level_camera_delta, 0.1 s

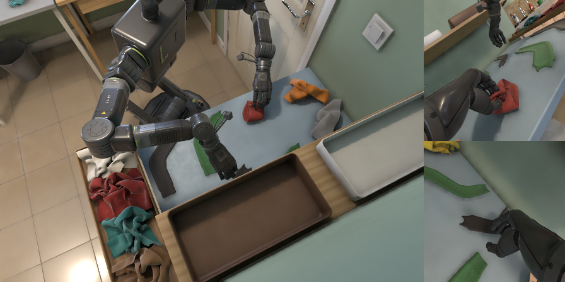R 25 935 300, 0 100 0, 66 0 -75, 30, tips 15 24 124, 21 70 125, 4 69 125, -12 70 122, -27 72 109. L 164 999 609, -5 88 -48, 10 48 87, 20, tips 15 -29 124, 21 -64 126, 4 -65 126, -13 -65 122, -28 -66 109. Base. Camera 1043, -3 92 40, 100 3 0

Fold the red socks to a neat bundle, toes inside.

R500500500500500500501t500500500i500500500m500500500r500500500l500500500 L501490508507500499501t500500500i500500500m500500500r500500500l501500501 B500500500
